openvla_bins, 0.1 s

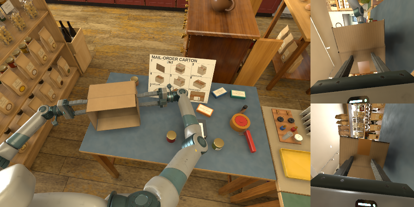R -94 -18 1072, -99 12 -4, 5 66 75, 70. L -383 15 1051, 99 -14 7, 4 66 75, 70. Base. Camera 1029, -2 -57 -82

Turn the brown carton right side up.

129 130 130 107 134 129 139 128 130 130 106 127 126 139 128 128 128
